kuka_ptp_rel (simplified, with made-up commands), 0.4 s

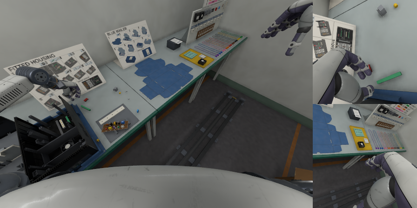R joints 0 119 21 106 -72 66 -154, 487 -391 451, 0 0 -100, 100 0 0, 96, tips 15 -12 123, 21 106 124, 4 106 125, -13 107 122, -28 104 102. L joints 51 75 -56 88 78 -60 -7, 534 497 110, -18 15 -97, -94 27 22, 19, tips 15 -30 124, 24 -64 126, 6 -64 125, -10 -40 66, -21 -39 60. Torso joints 678. Base. Head 0 54. Camera 123 0 613, 58 0 -81, 0 -100 0

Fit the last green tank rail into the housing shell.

R: PTP_REL {A1 0.11, A2 -0.09, A3 -0.05, A4 0.04, A5 -0.03, A6 0.05, A7 -0.02}
L: PTP_REL {A1 -3.73, A2 -3.06, A3 -1.15, A4 -4.64, A5 1.52, A6 4.38, A7 -9.26}
L: GRIP(18.8)
